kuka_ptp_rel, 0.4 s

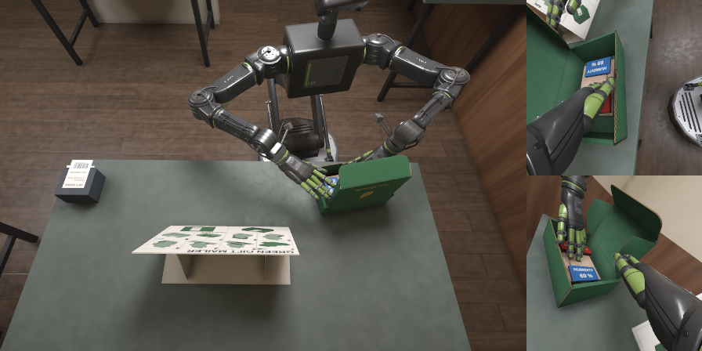R joints 87 62 -79 106 95 -41 -3, 529 -175 876, 23 26 -94, 65 67 35, 28, tips 55 104 75, 29 144 96, -1 149 107, -17 145 98, -40 123 85. L joints 100 35 -96 93 107 -67 -3, 470 81 822, -22 16 -96, -45 86 25, 29, tips 56 -104 75, 26 -141 100, 4 -156 99, -19 -143 99, -40 -123 85. Torso joints 227. Base. Camera 924 -407 1763, -45 9 -89, 18 98 1

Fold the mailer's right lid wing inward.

R: PTP_REL {A1 -6.53, A2 0.13, A3 9.97, A4 -14.01, A5 21.48, A6 -11.98, A7 -31.60}
R: GRIP(29.3)
R: SET_index({index_x -2.7, index_y -1.5, index_z 1.9})
R: SET_middle({middle_x -0.2, middle_y 0.5, middle_z -1.2})
L: PTP_REL {A1 2.66, A2 -0.37, A3 2.03, A4 -1.09, A5 2.45, A6 -2.77, A7 -0.23}
L: GRIP(21.6)
L: SET_middle({middle_x 0.2, middle_y 1.1, middle_z 0.7})
L: SET_ring({ring_x 1.2, ring_y 0.8, ring_z 0.7})
SET_torso({t1 -1.2})
